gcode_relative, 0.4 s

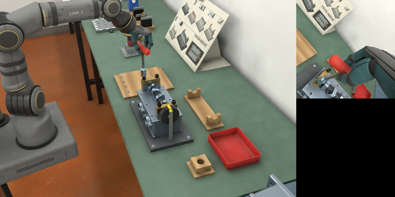R 485 -33 260, 1 -1 -100, 100 -6 1, 4, tips 13 30 104, 20 47 106, 5 46 105. Base. Camera 54 -957 784, 35 73 -59, 89 -46 -4

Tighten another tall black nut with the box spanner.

G91 G1 X0.1 Y-0.3 Z-4.4 A-0.1 B0.0 C9.7 S0.3
